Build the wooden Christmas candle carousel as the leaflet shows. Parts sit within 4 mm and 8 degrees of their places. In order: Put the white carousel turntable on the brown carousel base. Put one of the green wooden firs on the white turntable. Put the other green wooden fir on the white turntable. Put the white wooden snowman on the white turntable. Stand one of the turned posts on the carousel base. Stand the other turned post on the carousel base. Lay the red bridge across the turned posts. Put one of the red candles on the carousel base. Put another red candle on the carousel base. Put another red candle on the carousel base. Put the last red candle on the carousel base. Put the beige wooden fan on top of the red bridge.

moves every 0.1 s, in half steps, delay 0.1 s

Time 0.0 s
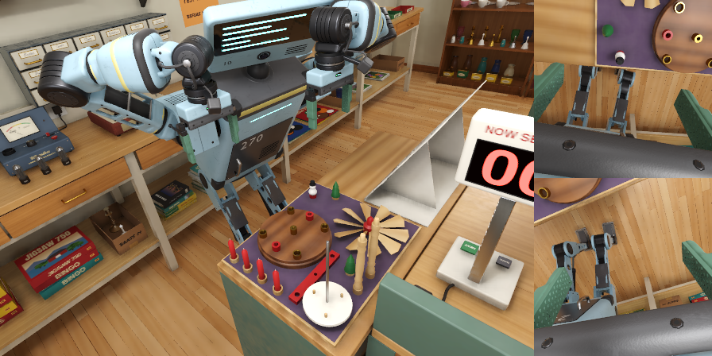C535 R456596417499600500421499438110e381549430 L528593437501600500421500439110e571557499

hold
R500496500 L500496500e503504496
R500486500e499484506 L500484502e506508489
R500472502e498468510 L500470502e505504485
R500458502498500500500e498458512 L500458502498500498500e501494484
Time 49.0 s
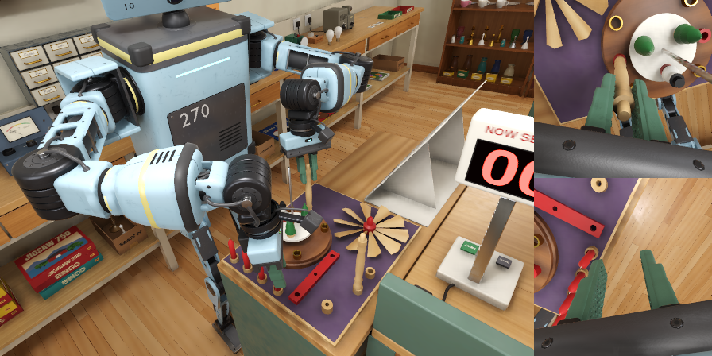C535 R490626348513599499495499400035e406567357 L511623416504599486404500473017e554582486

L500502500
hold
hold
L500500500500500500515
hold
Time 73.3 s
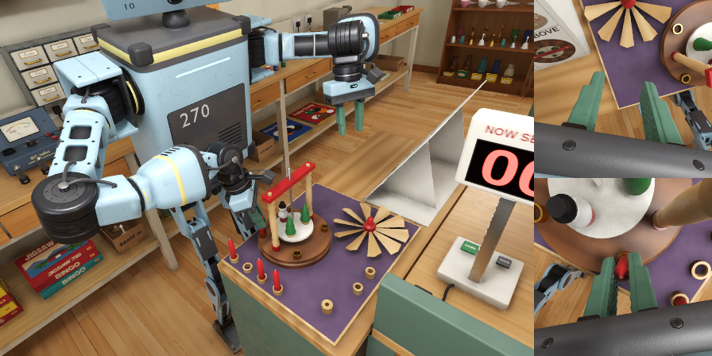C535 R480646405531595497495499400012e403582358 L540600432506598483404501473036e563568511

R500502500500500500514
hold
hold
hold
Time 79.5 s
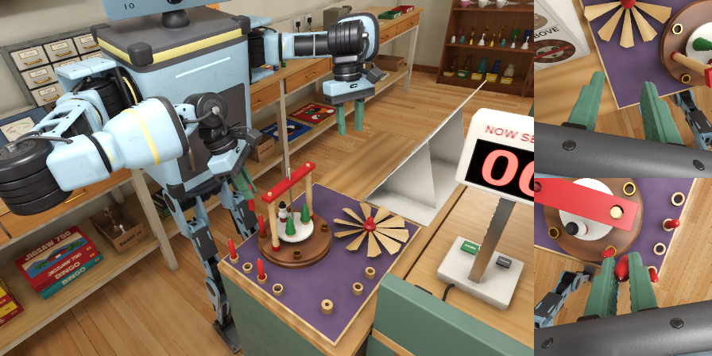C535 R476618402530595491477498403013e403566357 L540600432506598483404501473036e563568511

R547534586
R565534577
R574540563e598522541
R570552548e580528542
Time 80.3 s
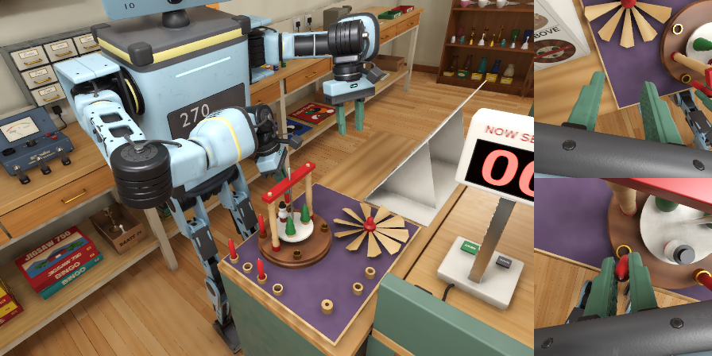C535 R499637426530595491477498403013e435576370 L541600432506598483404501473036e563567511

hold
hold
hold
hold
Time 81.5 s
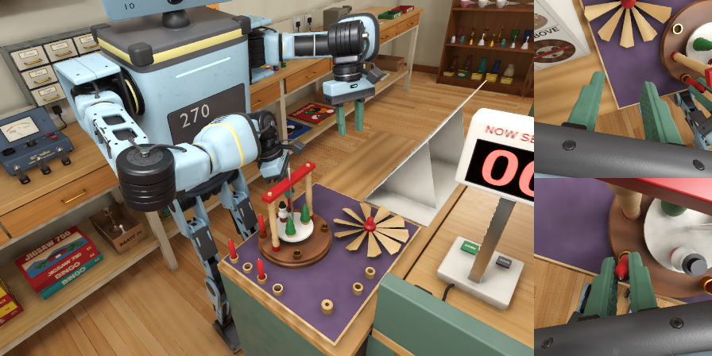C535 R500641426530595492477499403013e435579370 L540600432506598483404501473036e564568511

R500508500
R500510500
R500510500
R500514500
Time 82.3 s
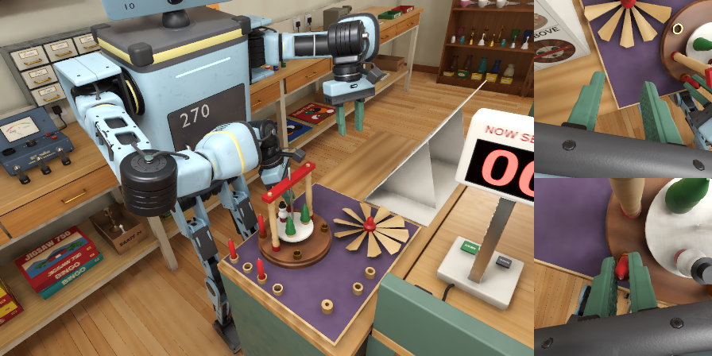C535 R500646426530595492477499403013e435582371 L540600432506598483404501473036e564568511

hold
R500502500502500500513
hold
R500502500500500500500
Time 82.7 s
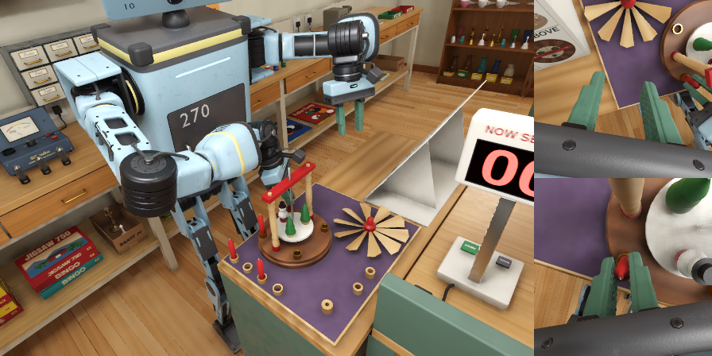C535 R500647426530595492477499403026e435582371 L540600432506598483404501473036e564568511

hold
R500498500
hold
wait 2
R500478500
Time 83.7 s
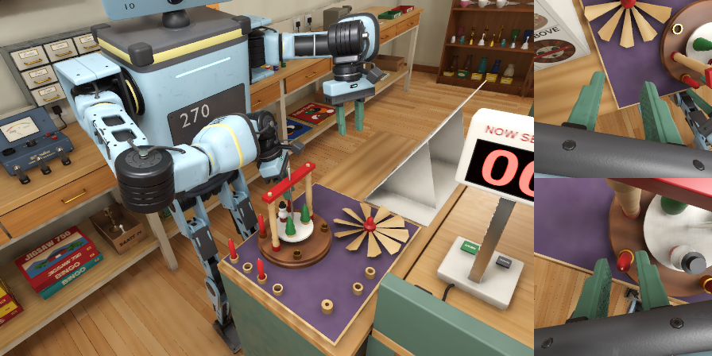C535 R498637426531595493479499402026e433576369 L540600432506598483404501473036e564568511

R450460486499470496505e444466465
R443470479499466496500e428474462
R446478472501464494500e416482462
R449488456501464494500e401488463
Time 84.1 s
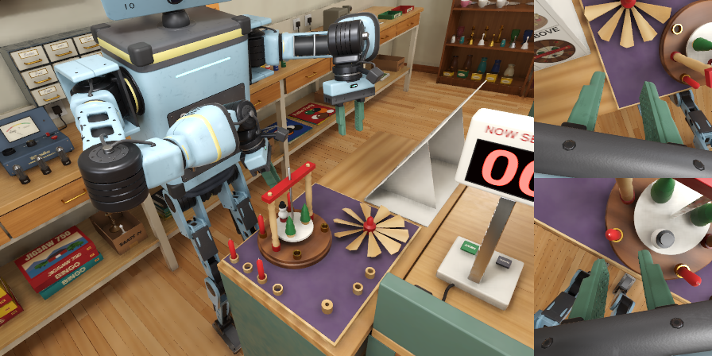C535 R488629422535594499502499400031e418570361 L540600432506598483404501473036e563568511

R454492440501464494500
R461500425501464494500
R470508413501464494500
R476512410501464494500
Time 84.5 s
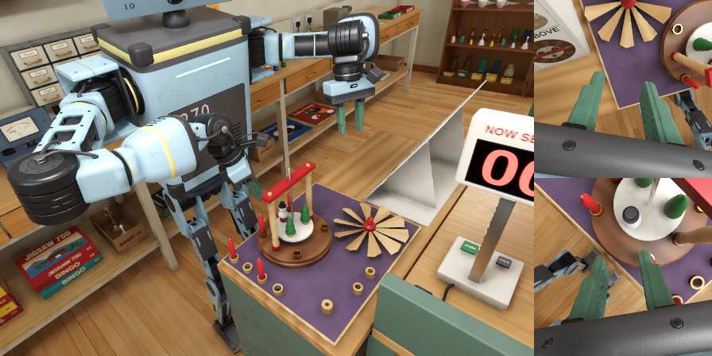C535 R478628408538592511529499404031e393570356 L540600432506598483404501473036e564568511

R484516413501462494500
R492522423503462496500
R501528431503464496500
R509534430501464494500
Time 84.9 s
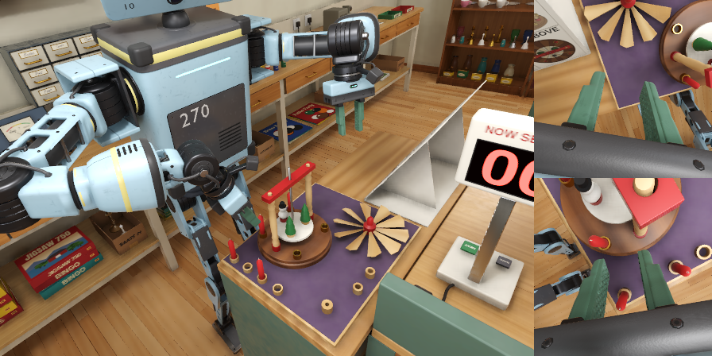C535 R475632391536590523554500416031e382572356 L540600432506598483404501473036e564568511

R513540433501466494500e508516501
R511536443503474496500
R508526459500482498500
R504514480500490498500
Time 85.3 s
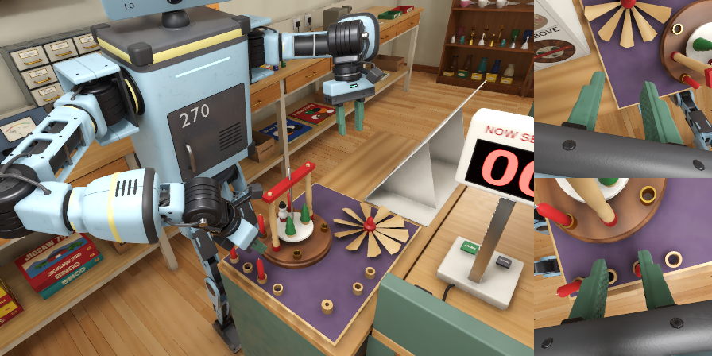C535 R477639379533589532570500428031e384574356 L540600432506598483404501473036e563567511

R503502494
hold
R500500500
R500504500
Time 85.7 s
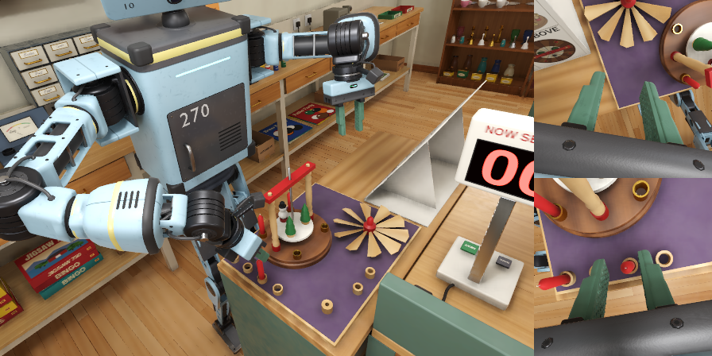C535 R478641376532588534573500432031e385576356 L540600432506598483404501473036e563567511

R500520500
R500536500498498502500
R500546500
R502546500
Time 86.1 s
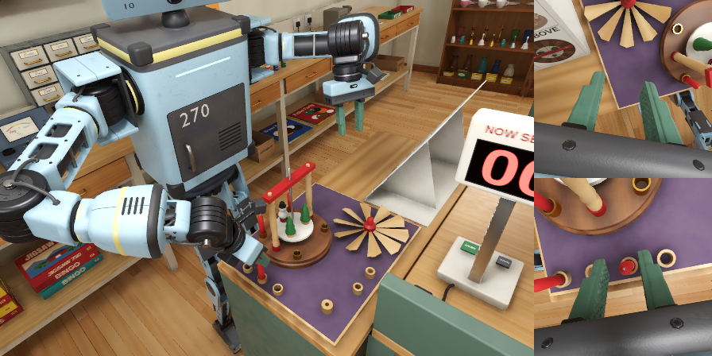C535 R478646376531589533574500432031e385578356 L540600432506598483404501473036e563568511

R500536500
R500518500
R500506500
R500502500
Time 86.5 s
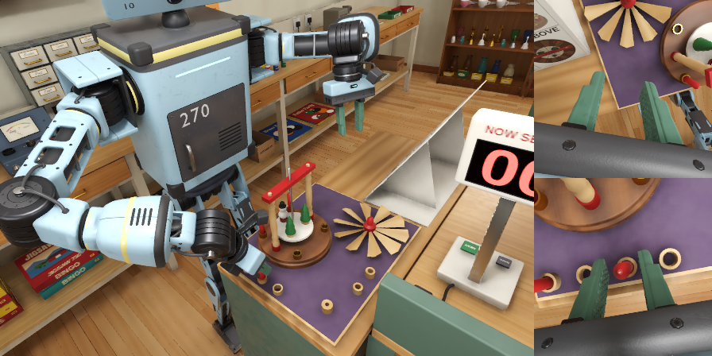C535 R478652376531589533574500432031e387581357 L540600432506598483404501473036e563567511

hold
R500500500500500500469
hold
hold
hold
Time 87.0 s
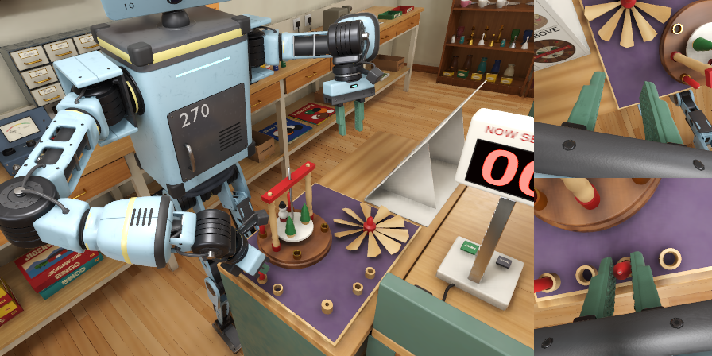C535 R478653376531589533574500432014e387581357 L540600432506598483404501473036e563567511

hold
hold
R500482500
R500466500e497478495
R507454503500492500500
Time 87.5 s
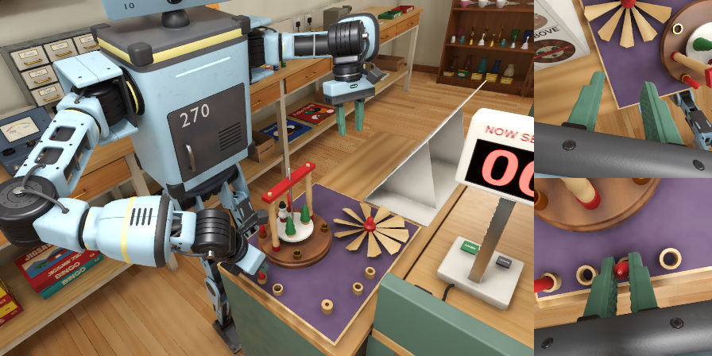C535 R478650376531589533574499432013e386579357 L540600432506598483404501473036e563568511

R517452507500484500500
R535448511500476500500
R550448516500468500500
R566452519500464500500
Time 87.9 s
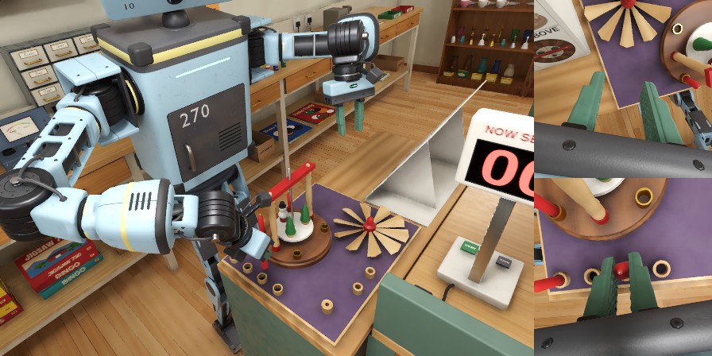C535 R482641377528589536580499440013e391576356 L540600432506598483404501473036e564568511

R576458520500466500500
R580466527500464500500e608488522
R582476532500464500500e610488531
R578488539500466500500e608496541
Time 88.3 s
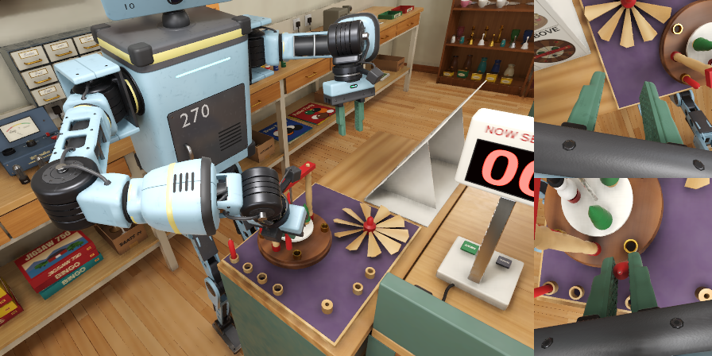C535 R500631383515589543595500468013e418573361 L540600432506598483404501473036e563568511

R574498551500466500500e603504548
R562510561498466500500e592508552
R550526570498466500500e581516554
R535534572500468500500e564518551
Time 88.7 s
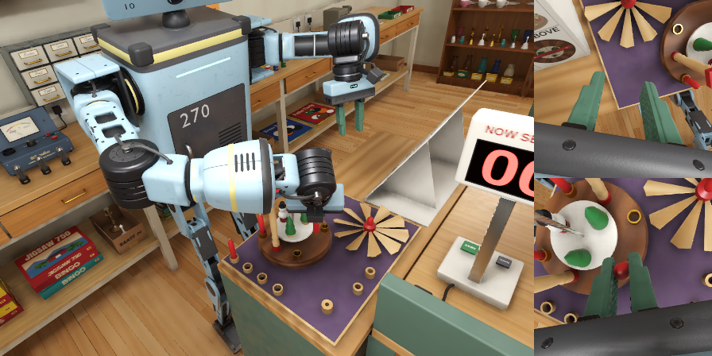C535 R515631394502589545600501494013e438575372 L540600432506598483404501473036e564568511

R523540570500472500500
R511538549500482500500
R505530525500490498500
R500518508
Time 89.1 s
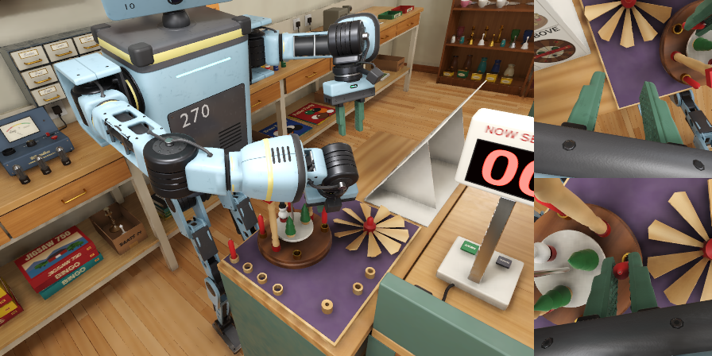C535 R519639407494589545599501512013e446580379 L541600432506598483404501473036e564568511

R500506502
hold
hold
R500504500498500502500
R500508500496500501500
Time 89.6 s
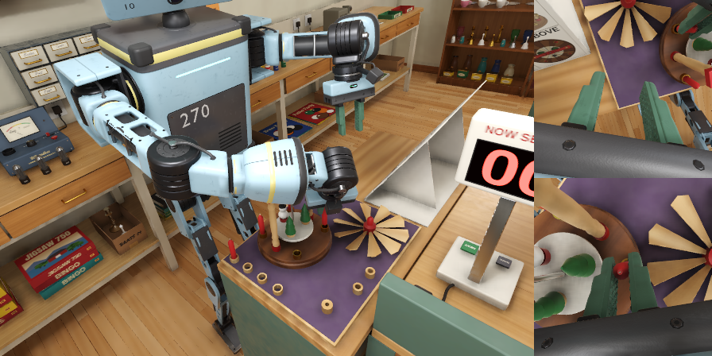C535 R519641407494589545599500513013e446580379 L540600432506598483404501473036e564568511

R500510500
R500510500
R500510500
R500510500
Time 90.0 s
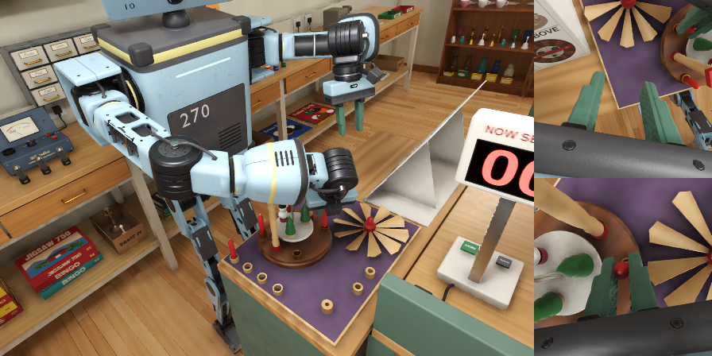C535 R519643407494590544599501513013e446581380 L540600432506598483404501473036e564568511

R500514500
R500516500
R500514500
R500508500
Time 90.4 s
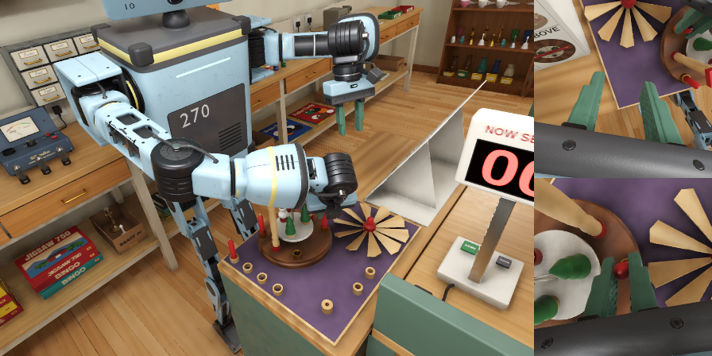C535 R519646407494590544599501513013e447583380 L540600432506598483404501473036e564568511

hold
hold
R500502500500500500513
hold
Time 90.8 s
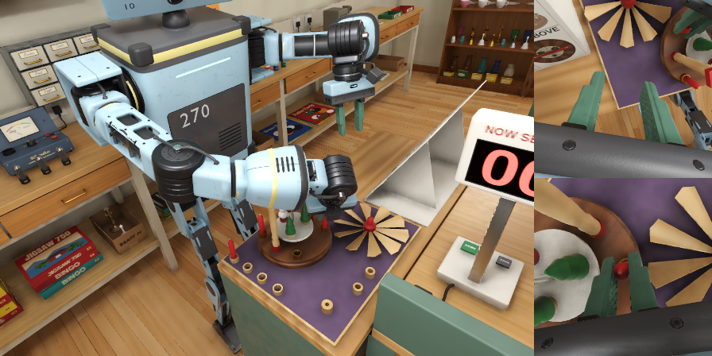C535 R519646407494590544599501513018e447583381 L540600432506598483404501473036e564568511

R500500500
hold
hold
hold
R500478500
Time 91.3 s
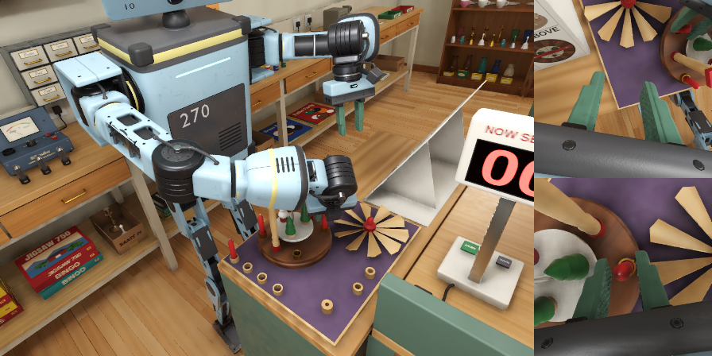C535 R519646407494590544599501513026e447583381 L540600432506598483404501473036e564568511

R498456498
R498444489e494464487
R490444476500500500505
R477454449
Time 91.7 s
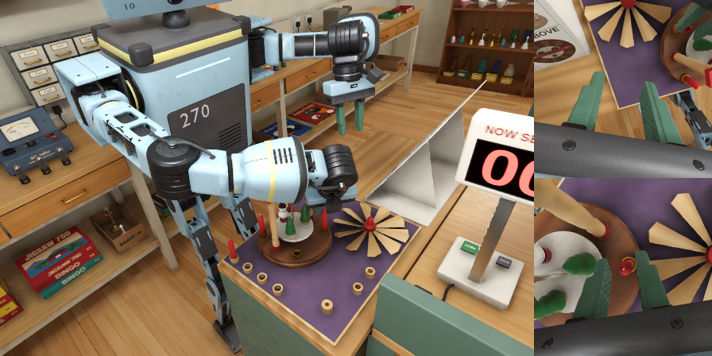C535 R519637406494590544599501512026e445577377 L540600432506598483404501473036e564568511

R459468427
R438482419e440486452
R422494426498500502500e425488447
R409502444e412494449
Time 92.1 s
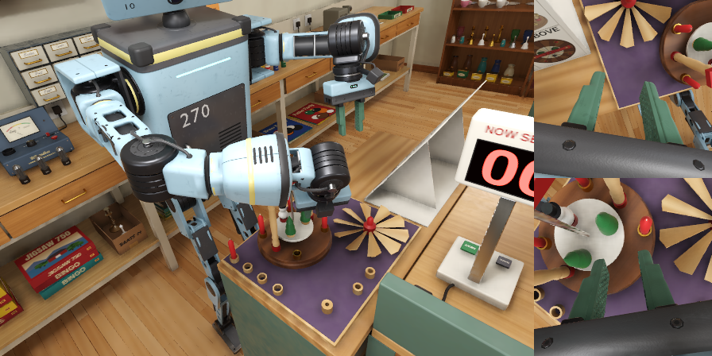C535 R508631391494590543599501512031e432574368 L540600432506598483404501473036e564568511

R400508461498500500500e401498451
R395510472496500499500
R392516482494500501500
R393520494492498500500
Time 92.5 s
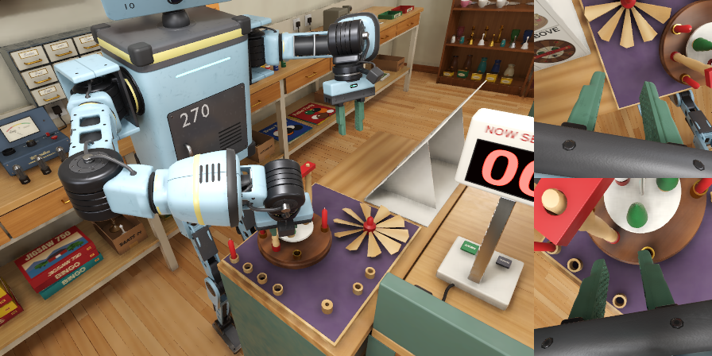C535 R486633383494591541599501512031e409574358 L540600432506598483404501473036e563568511

R395522505488500500500
R408526525488500500500e414494490
R421526542488500500500e434494496
R446520547492500499500e460500498
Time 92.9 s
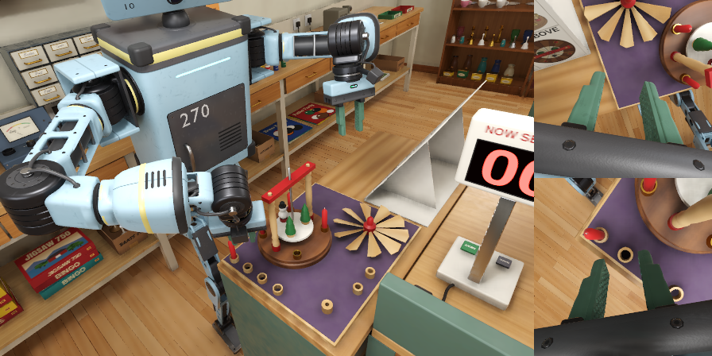C535 R465638386495594533599501512031e390573356 L540600432506598483404501473036e563568511

R470514541496500499500
R487506524
hold
hold
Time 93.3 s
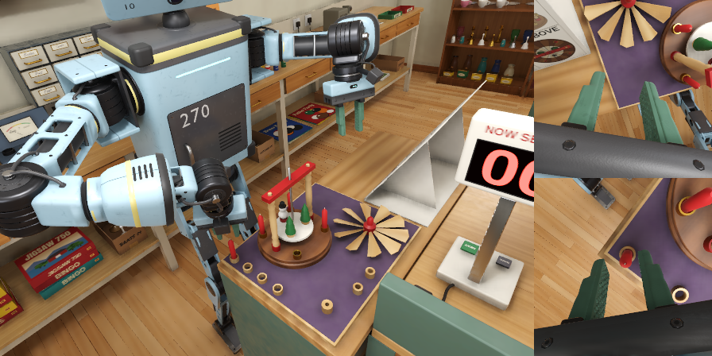C535 R459641393496595529599500512031e388573356 L540600432506598483404501473036e564568511

hold
R502520500
R502538500502498500500
R500548500
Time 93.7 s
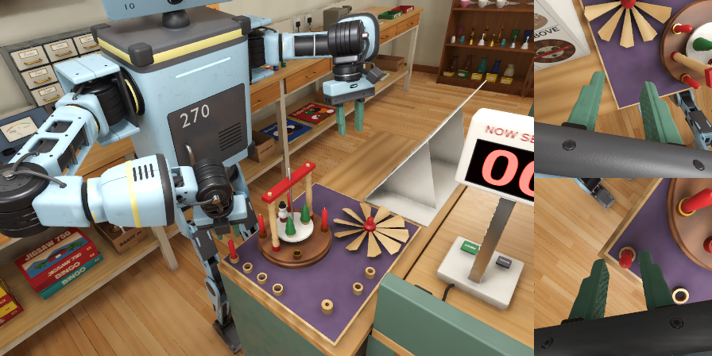C535 R459642393496595530599500512031e388574356 L540600432506598483404501473036e564568511

R500546498
R500534500
R500518500
hold
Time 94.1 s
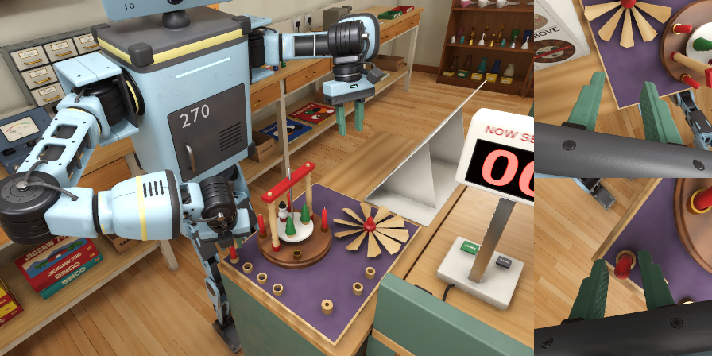C535 R459652393495595531599501513031e389579356 L540600432506598483404501473036e564568511

R500502500
R500500498498500500469
hold
R500500500
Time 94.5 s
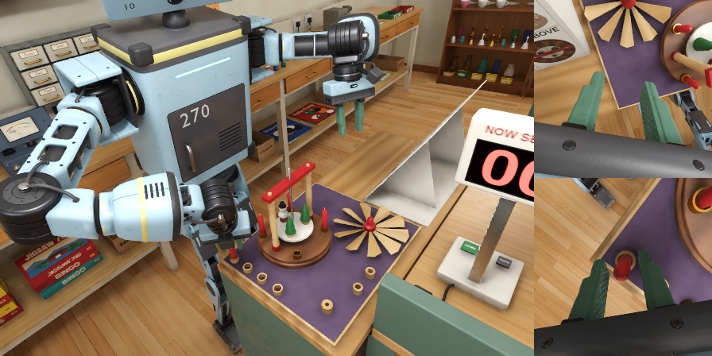C535 R459652393496595530599501513031e389579356 L540600432506598483404501473036e564568511

hold
hold
hold
hold
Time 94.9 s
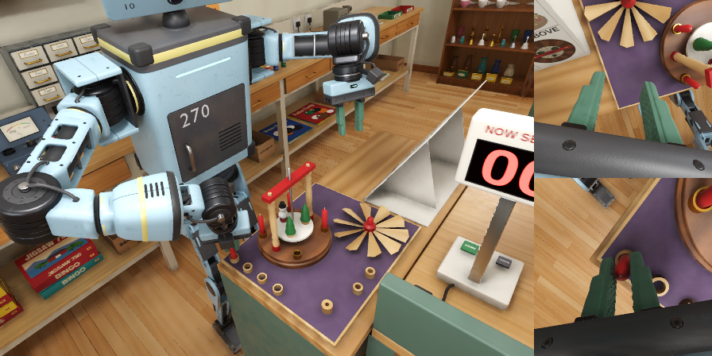C535 R459652393496595530599501513013e389579356 L540600432506598483404501473036e564568511

hold
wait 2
R500482500
R500464498
R507454487
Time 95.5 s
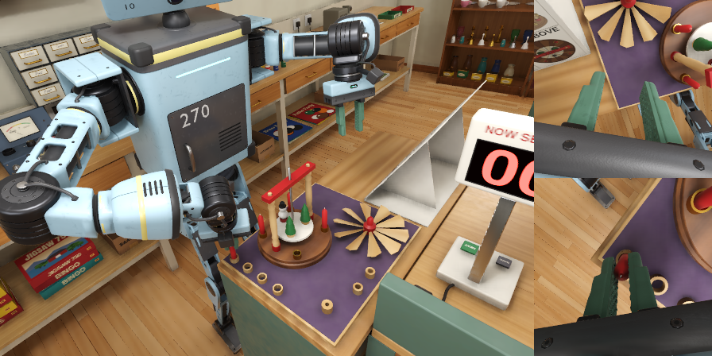C535 R459650393496595530599500513012e389579356 L540600432506598483404501473036e564568511

R513452474e507472497
R535450454e523470498
R555452443
R576460453
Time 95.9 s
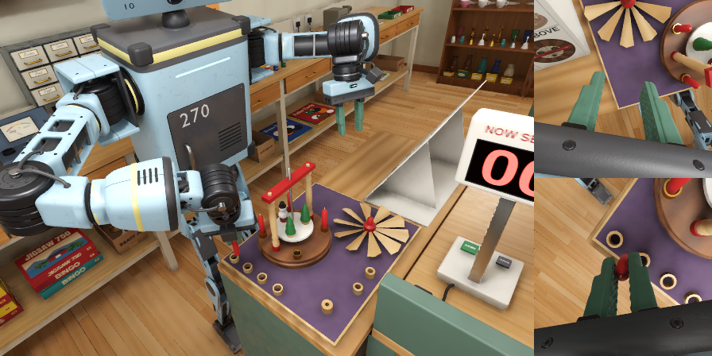C535 R464639385496595530599501513012e391573356 L540600432506598483404501473036e564568511

R593468471
R603478491
R602490507e601496525
R594510522e592502530
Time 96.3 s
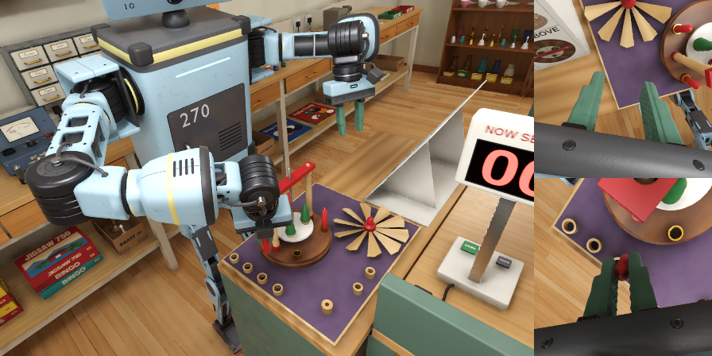C535 R487633381495595530599501513012e413571359 L540600432506598483404501473036e563568511

R578526529e578514529
R550540526e551522522
R523540517
R507524507
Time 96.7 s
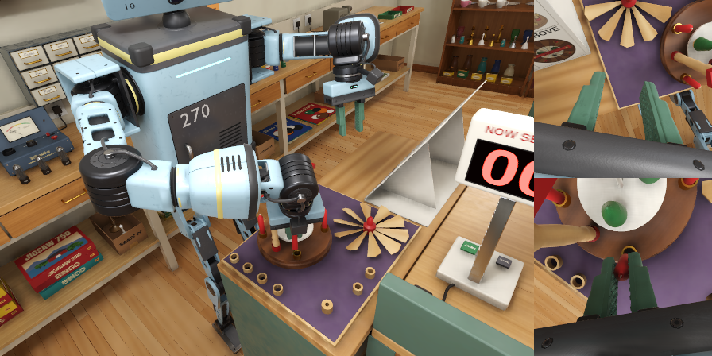C535 R499640386495595530599501513012e425575364 L541600432506598483404501473036e564568511

hold
R498502502
hold
R500502500
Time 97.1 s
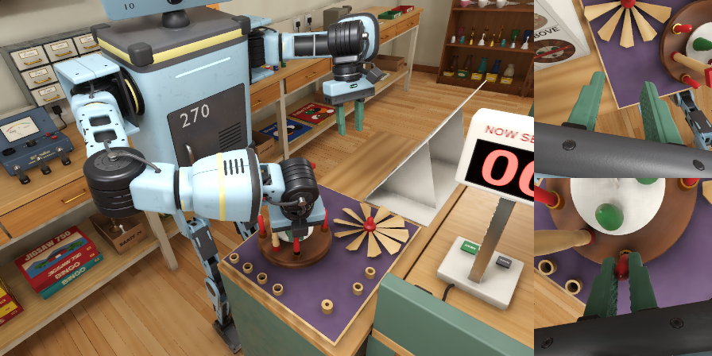C535 R499641386496595529599501513012e425575364 L540600432506598483404501473036e563568511

R500506500
R500510500
R500510500
R500508500
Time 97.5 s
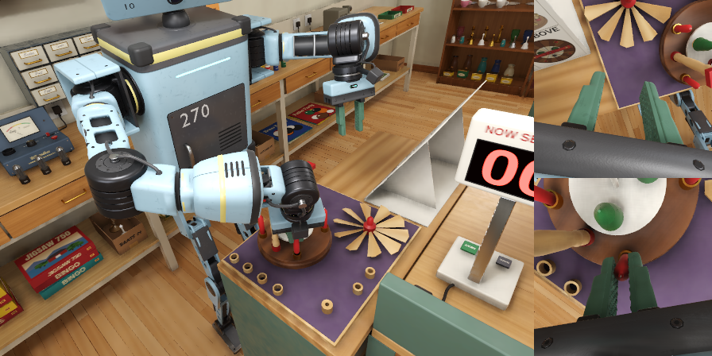C535 R499642386495595530599501513012e426576365 L540600432506598483404501473036e564568511

R500508500
R500510500
R500514500
R500518500
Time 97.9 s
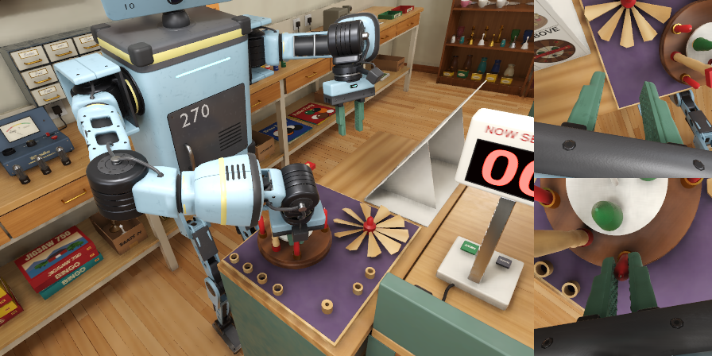C535 R499644386495595529599501513012e426577365 L540600432506598483404501473036e564568511

R500514500
R500508500
hold
hold
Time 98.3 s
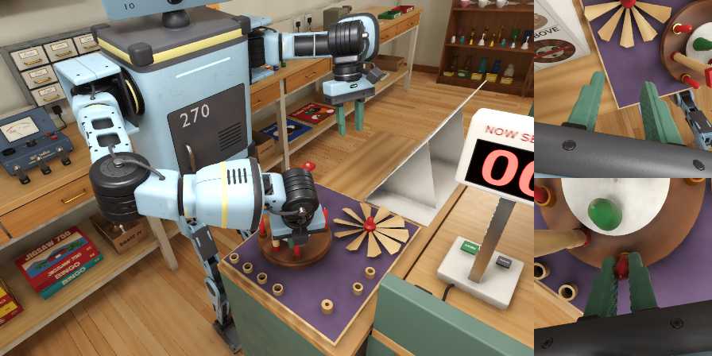C535 R499646386495595530599501513012e426579365 L540600432506598483404501473036e563568511

hold
R500504500500500502514
hold
hold
hold
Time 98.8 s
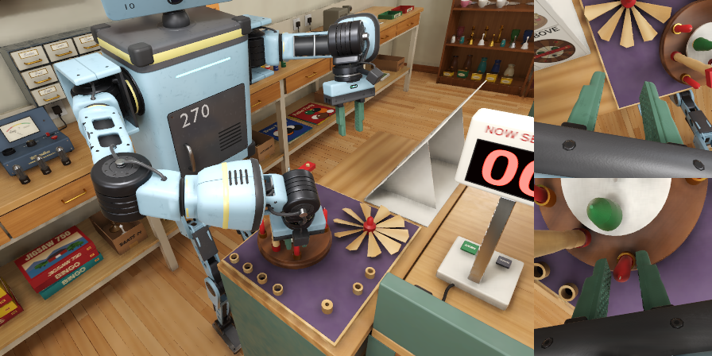C535 R499647386494595529599502513026e426579365 L540600432506598483404501473036e564568511

hold
hold
hold
R500480500 L504518489
R500462500 L508536477
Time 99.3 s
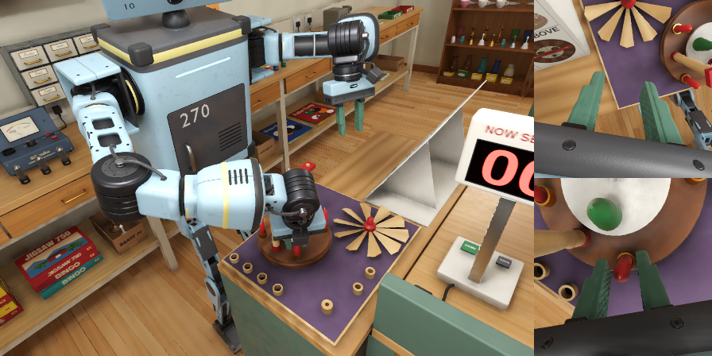C535 R499647386495595529599502513026e426578365 L541600431506598483404501473036e563568510

R501452496 L511556465
R501456486e499472496 L514572456
R503462460 L518582450
R504476436 L518582448498500500500
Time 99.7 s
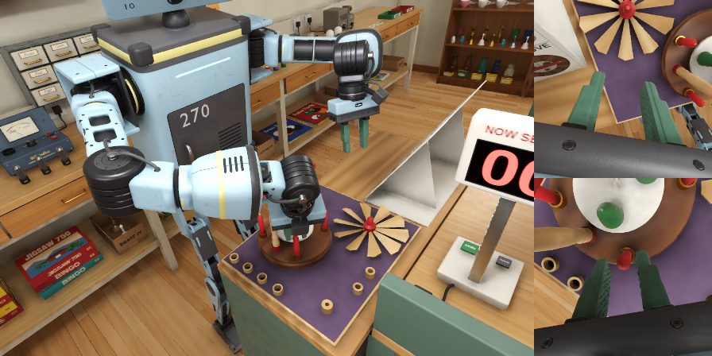C535 R499638385495595529599501513026e426574364 L543612425506598483404501473036e562573506

R505496421 L518584446e486532467
R503514419 L518582448e484530464
R502518433 L518582450e480532464
R501516453 L517578454
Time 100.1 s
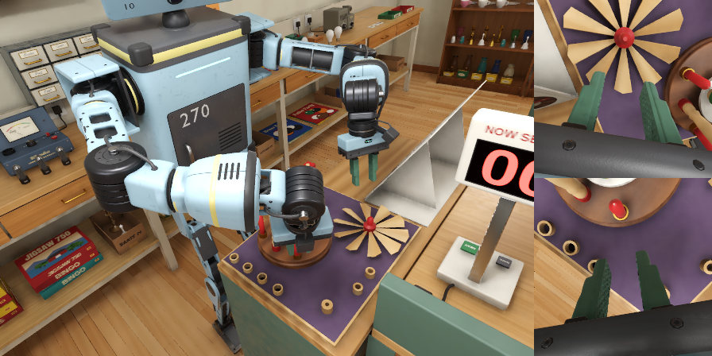C535 R500636367494595530599502513026e428574366 L547632412505598483404501473036e558582497

R500506478 L513558464
L507540475
R500500500 L505520487
hold
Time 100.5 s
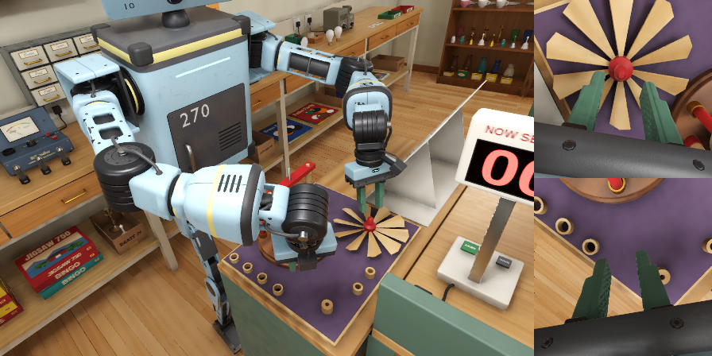C535 R500638363494595530599502513026e429574366 L549643405505598483404501473036e555586492

hold
hold
L498516502
L498534502
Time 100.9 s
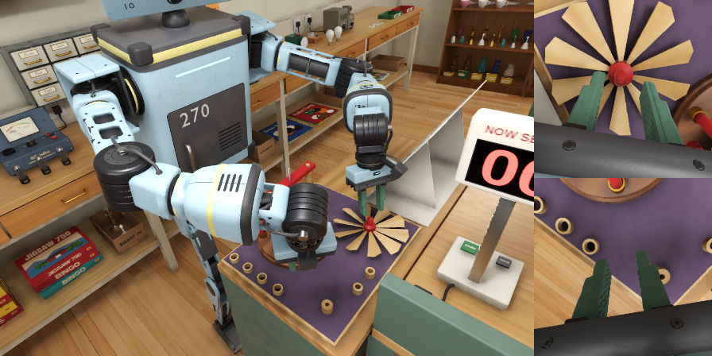C535 R500638363494595529599502513026e429574366 L549645405506598482404501473036e555587492

L500542502
L502538500
L500528500
L500514500
